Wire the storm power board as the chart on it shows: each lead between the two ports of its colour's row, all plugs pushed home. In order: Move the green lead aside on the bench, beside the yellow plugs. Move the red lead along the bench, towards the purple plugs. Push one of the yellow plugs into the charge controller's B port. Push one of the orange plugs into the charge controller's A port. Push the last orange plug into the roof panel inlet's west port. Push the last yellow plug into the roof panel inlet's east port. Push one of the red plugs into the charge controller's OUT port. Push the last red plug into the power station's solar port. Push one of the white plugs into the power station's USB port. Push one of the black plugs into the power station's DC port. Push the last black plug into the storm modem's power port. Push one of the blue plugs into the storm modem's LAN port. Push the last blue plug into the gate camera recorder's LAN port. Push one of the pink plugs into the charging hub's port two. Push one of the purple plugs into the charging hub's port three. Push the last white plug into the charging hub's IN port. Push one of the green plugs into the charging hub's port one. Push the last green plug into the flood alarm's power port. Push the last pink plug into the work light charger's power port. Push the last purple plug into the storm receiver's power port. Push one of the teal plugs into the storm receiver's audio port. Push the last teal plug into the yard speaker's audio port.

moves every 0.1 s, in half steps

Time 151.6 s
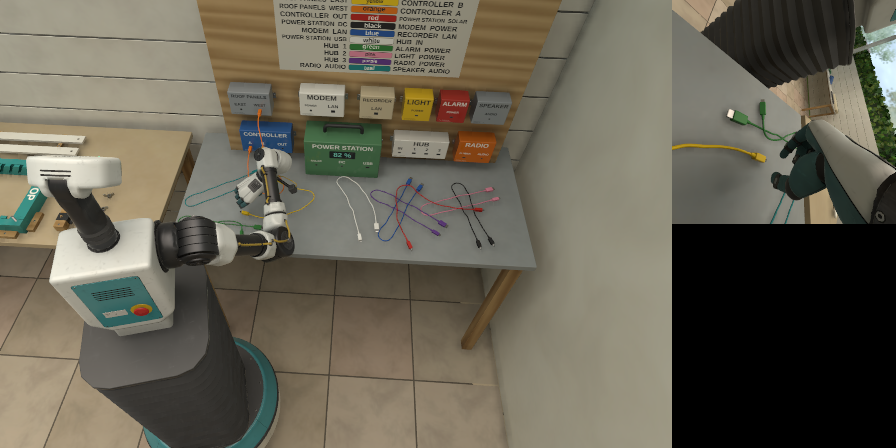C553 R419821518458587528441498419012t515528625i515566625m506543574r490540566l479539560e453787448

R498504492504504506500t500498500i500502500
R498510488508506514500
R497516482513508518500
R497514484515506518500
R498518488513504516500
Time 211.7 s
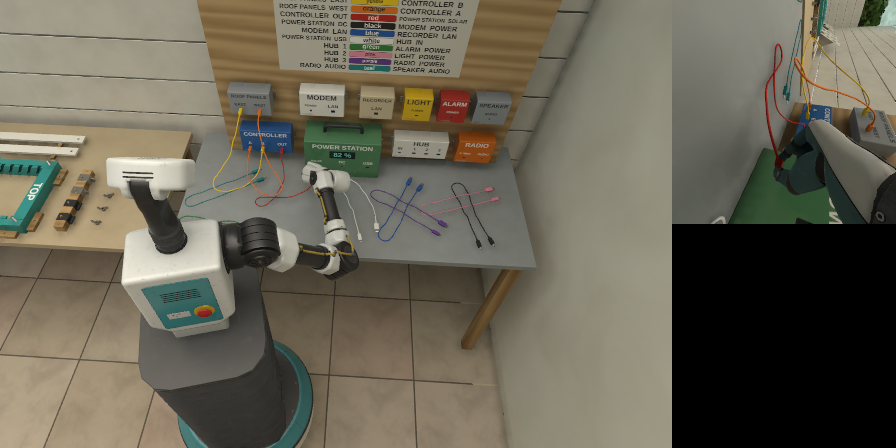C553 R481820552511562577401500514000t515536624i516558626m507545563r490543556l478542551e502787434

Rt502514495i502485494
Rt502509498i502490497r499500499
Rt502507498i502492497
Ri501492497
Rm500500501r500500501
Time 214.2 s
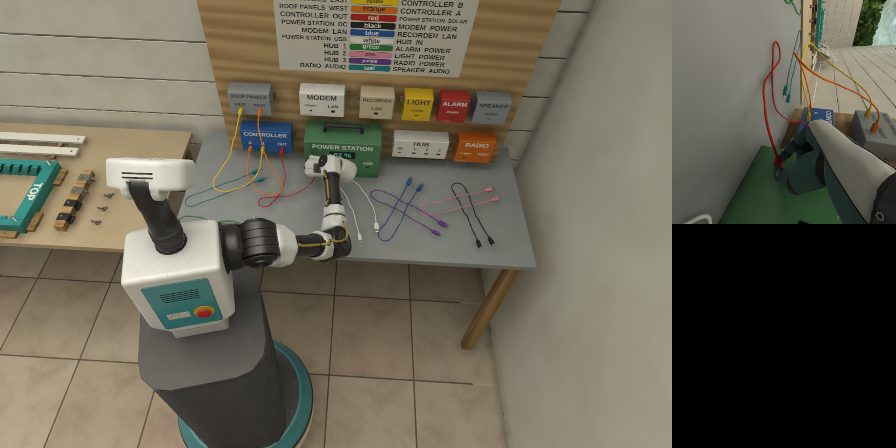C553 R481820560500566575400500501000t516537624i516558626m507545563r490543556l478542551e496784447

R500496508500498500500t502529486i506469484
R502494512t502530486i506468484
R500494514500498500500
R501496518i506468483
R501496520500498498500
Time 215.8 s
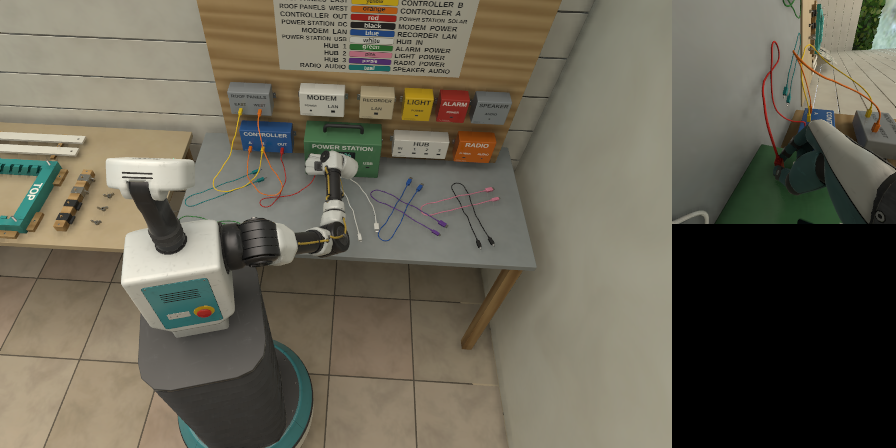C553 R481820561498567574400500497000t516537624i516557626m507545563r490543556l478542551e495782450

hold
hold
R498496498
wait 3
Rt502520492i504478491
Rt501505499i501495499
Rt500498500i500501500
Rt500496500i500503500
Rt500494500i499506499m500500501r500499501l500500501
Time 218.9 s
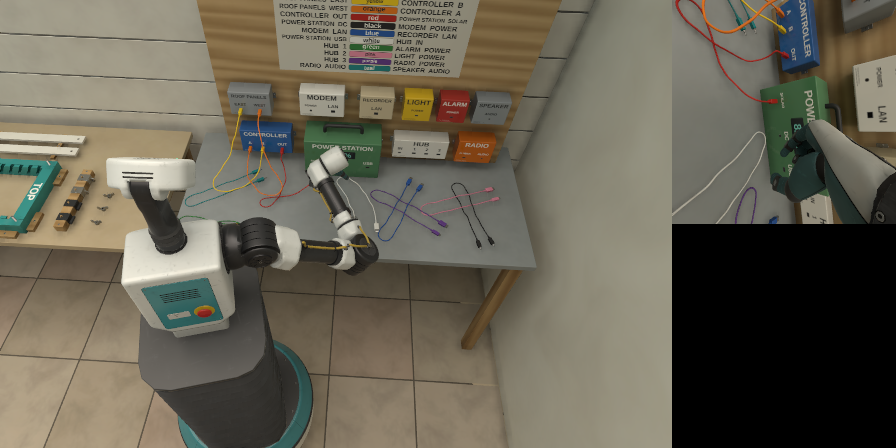C553 R508800534549586515455510588015t515526624i515569625m506543574r490540566l479539560e515775431

R545494466498566500500
R543498467500564500500
R543500465502564498500
R543500463502566498500
R541504461502566498500
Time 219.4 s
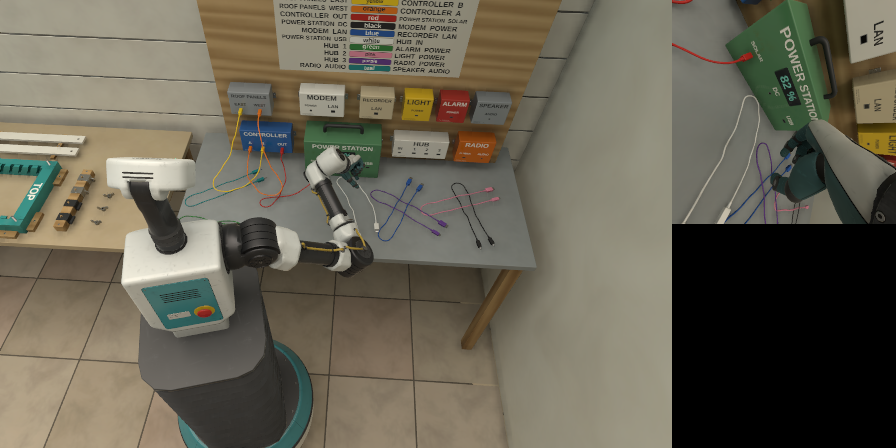C553 R520800524549586487509510599015t515526624i515569625m506543574r490540566l479539560e511779432

R541506461504566498500
R541510461504564496500
R539512463504564496500
R537518463504564496500
R535522463506566496500
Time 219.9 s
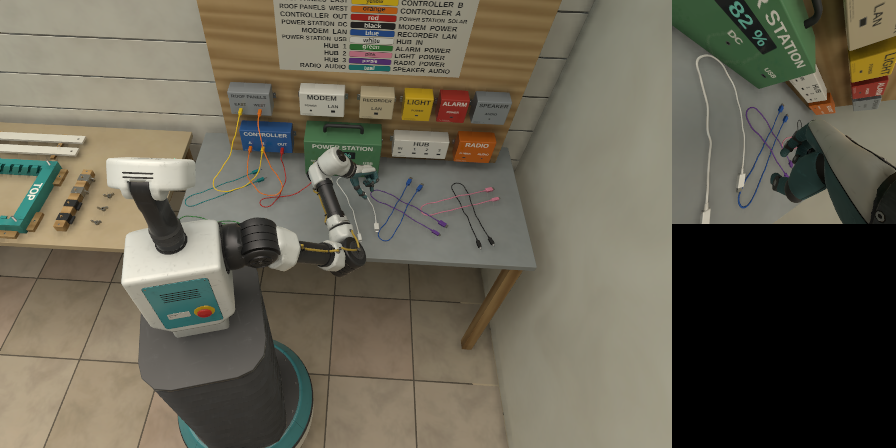C553 R530803514537586466560505580015t515526624i515569625m506543574r490540566l479539560e506782435

R535530463504564494500
R533536467504562494500
R529546473506556494500
R523554479506548494500
R514562486502534496500
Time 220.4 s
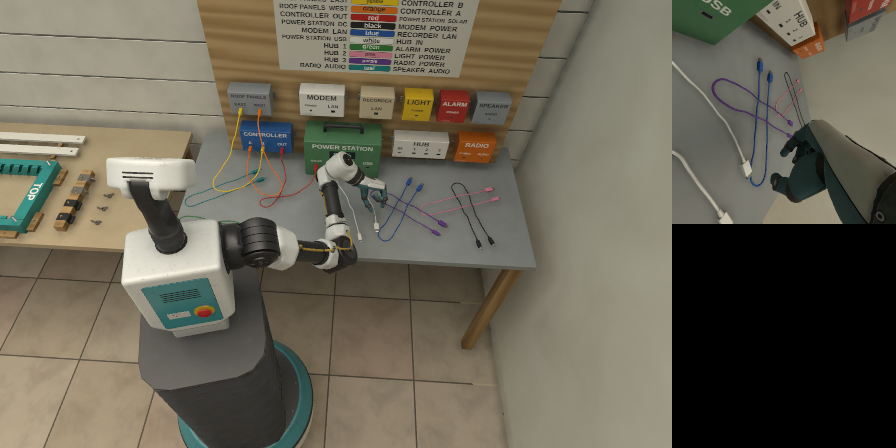C553 R537814506520587455592499539015t515526624i515569625m506543574r490540566l479539560e500786439

R506556492502520496500
R500534496
hold
hold
hold
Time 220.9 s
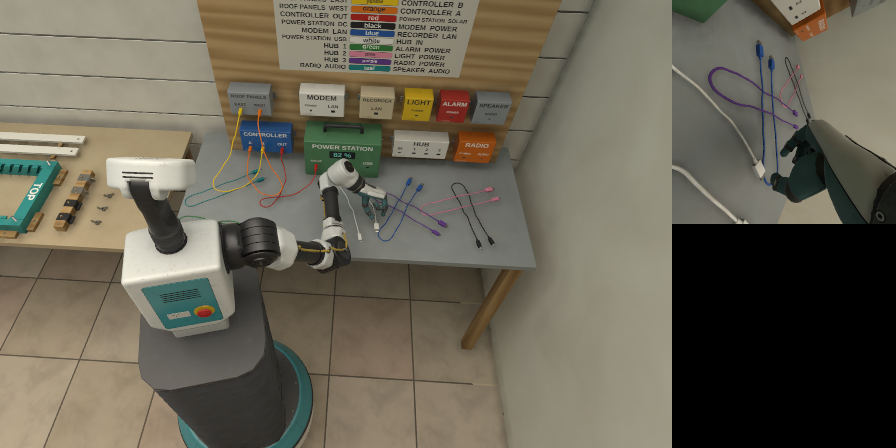C553 R538822505518587454595497531015t515526624i515569625m506543574r490540566l479539560e496788440

hold
R498502496490500498500
R498510494482500497500
R496514494478500495500
R498514496478500493500
R498514508480500493500
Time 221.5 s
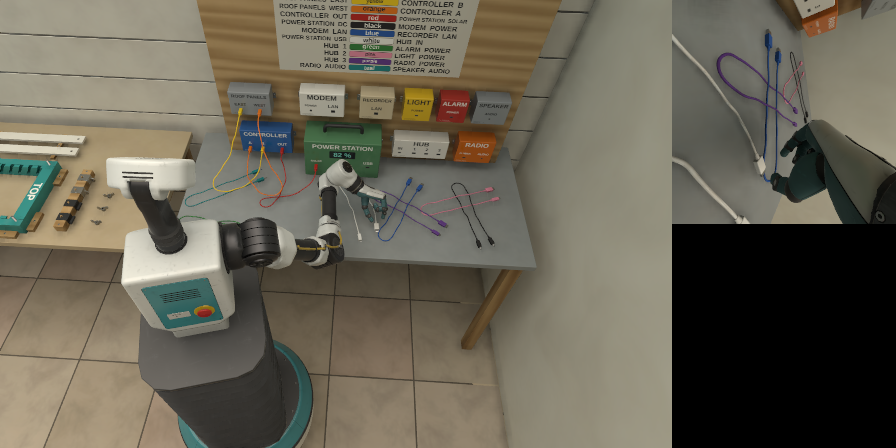C553 R538824504520579443595498531015t515526624i515569625m506543574r490540566l479539560e491789445

R499516524480500493500
R499518532482500493500
R497520532482500493500
R497526520482500493500
R496530508482500493500
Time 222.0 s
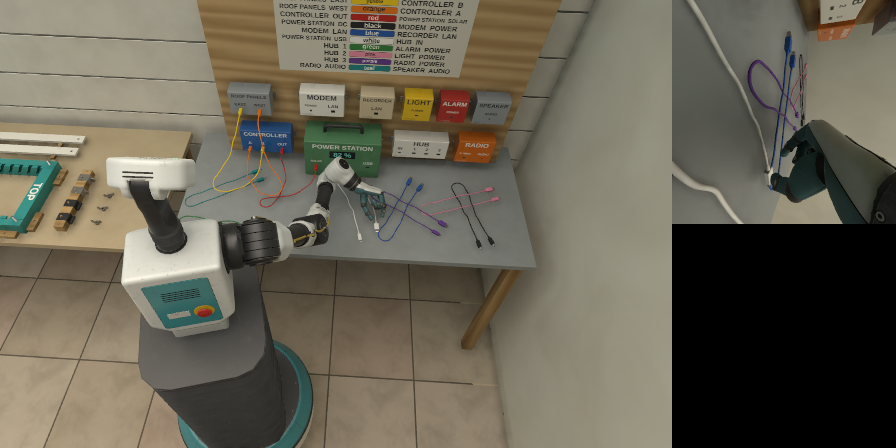C553 R538829510524569431595498531015t515526624i515569625m506543574r490540566l479539560e479783461

R498526496488500494500
R498514488
R499506480
R499500474
R499500470t500499501
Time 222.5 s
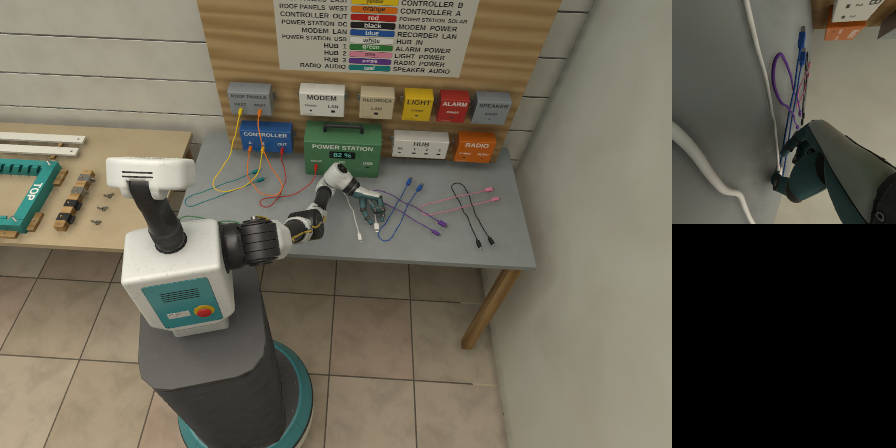C553 R538834508526563427595497531015t514526624i515569625m506543574r490540566l479539560e477783462

R497500472t501499501
R497502480
R498502486t502498501
Rt503498501
Ri500499500
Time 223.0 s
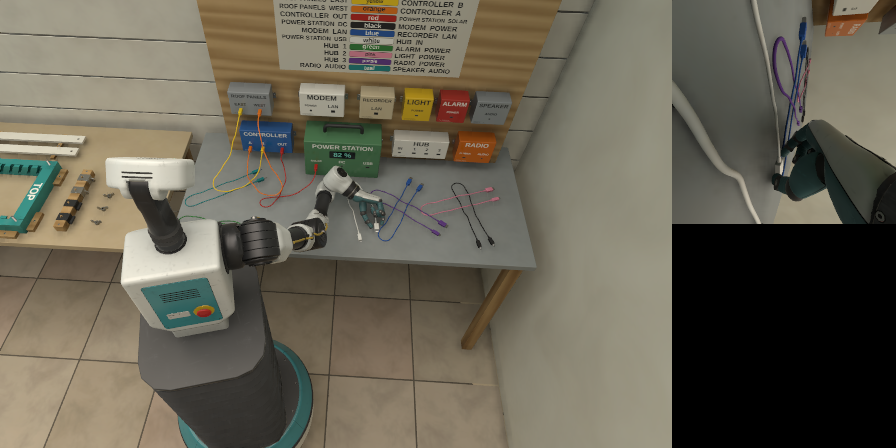C553 R538834505526563427595497531014t513527624i515569625m506543574r490540566l479539560e479787457

Rt504497500
Rt503505500i500495500
R500504492t502505500
Ri500494500
Rt503506500i501494500
Rt502506500i501493500
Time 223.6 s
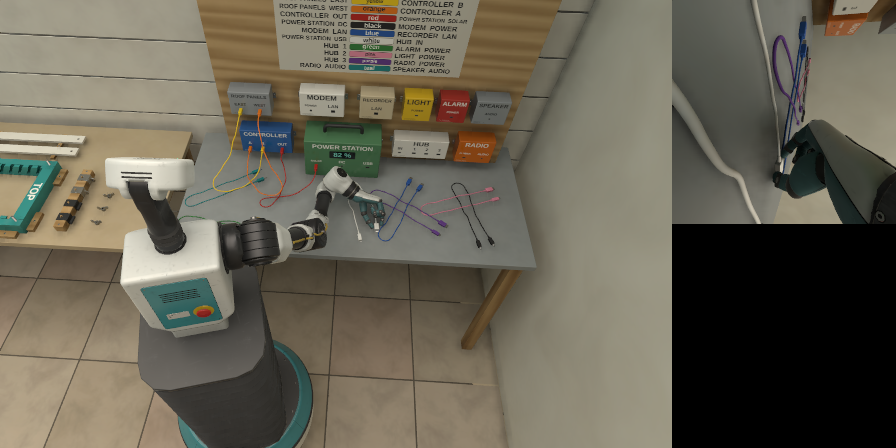C553 R538834504526563427595497531010t513530625i515566626m506543574r490540566l479539560e479787457

Rt502506500i501492500
R498504494t502506500i501491499
Rt502502500i501493499
Rt503508497i502488496m500500499r500500499l500501499
Rt503514495i503482494m500500497r500500497l501500497
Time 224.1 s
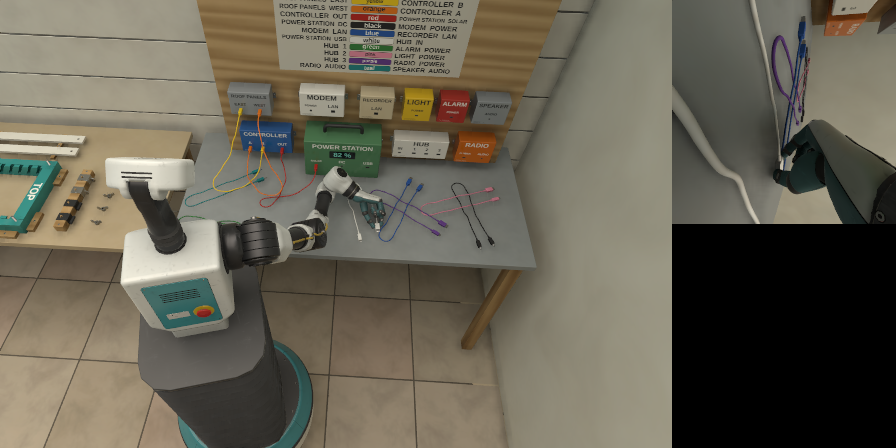C553 R538834504527563427595497531005t513533625i515564627m506543574r490540566l479539560e479787457

Rt504519493i504478492
Rt503518494m500500497r500500497l501500497
Rt503517494m500500497r500500497l501500497
Rm500500497
Rm500500497r500500497l500500498
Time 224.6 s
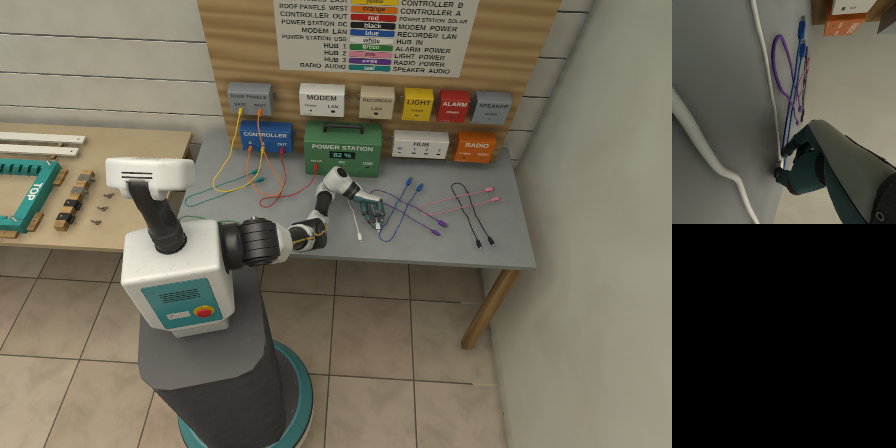C553 R538834504527563427595496531002t514536624i515563626m506544570r490540561l479539555e479787457

Rm500500497r500500497l500500498
hold
Rm500500497r500501497l500501498
R496498496
R496490494m500500497
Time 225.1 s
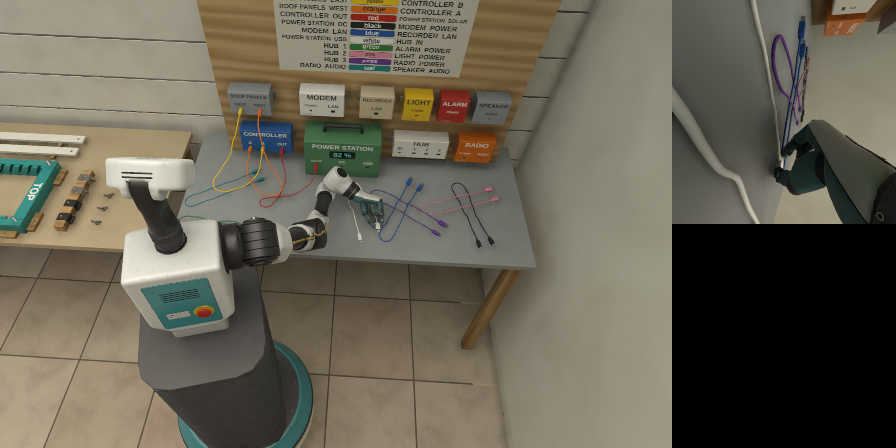C553 R538834504527563427595496531002t514536624i515563626m507544566r490540558l479540552e479787457

R496480492
R498472490t502514496i502482494m500501498r499501499l500501499
R499466484t502509497i501488496
R497464478t502508498i501490497r500502499
R497468478t502510497l500501500
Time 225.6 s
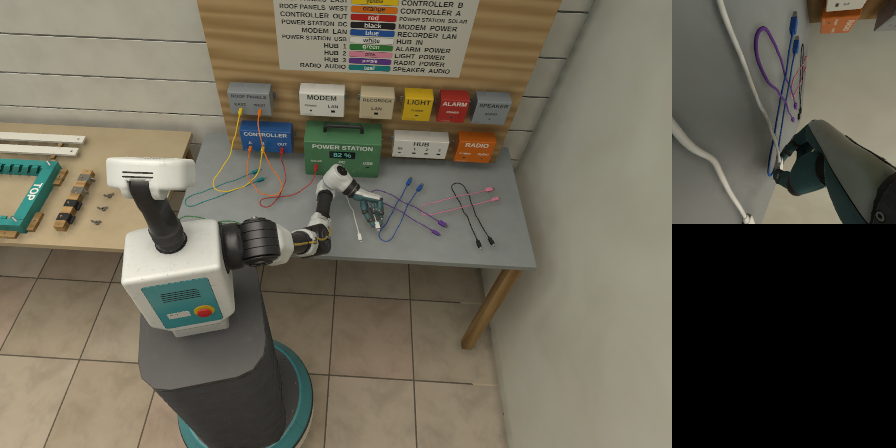C553 R538828502526563427595497531005t513533625i515560626m507545563r490542556l478541551e482789452

R498480488i501492498r500501500
hold
hold
R498496498
hold
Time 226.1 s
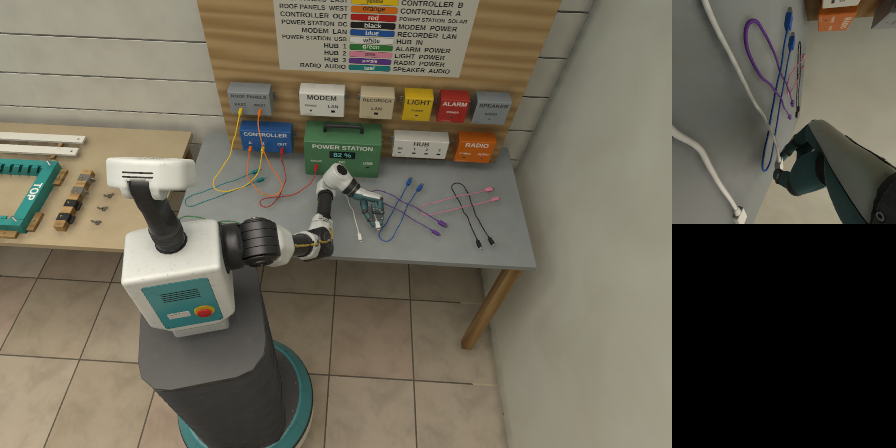C553 R538826500526563427595498531004t513533625i515561626m507545563r490543556l478542551e484789450

hold
R494470502500490500500
R488442508500478500500
R476422513498462500500
R464422515496452502500i502489497m500500501
